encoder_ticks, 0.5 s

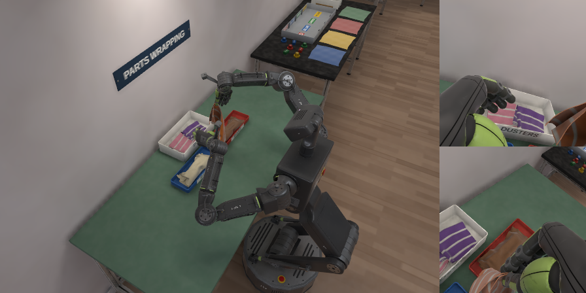R joints 139 5 -117 62 109 -101 121, 542 -75 374, 19 20 -96, 30 -94 -14, 0, tips 13 40 125, 22 51 126, 3 52 126, -13 46 122, -28 49 109. L joints 76 47 -50 122 55 -68 111, 508 69 303, 27 -82 -50, -95 -31 1, 78, tips 15 0 124, 21 -93 126, 4 -94 125, -12 -94 122, -28 -95 107. Torso joints 346. Base. Camera -171 995 1407, 38 -57 -73, -84 -54 -1
3626,2104,717,2751,3292,893,3420,0,13,40,125,22,51,126,3,52,126,-13,46,122,-28,49,109,2914,2579,1477,3441,2675,1270,3312,78,15,0,124,21,-93,126,4,-94,125,-12,-94,122,-28,-95,107,346,0,0,2048

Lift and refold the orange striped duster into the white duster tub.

3626,2104,717,2751,3292,893,3420,0,17,61,118,20,39,122,4,44,123,-13,46,122,-28,50,109,2914,2579,1477,3441,2675,1270,3312,78,15,-1,124,21,-93,126,4,-94,125,-12,-94,122,-28,-95,107,346,0,0,2048
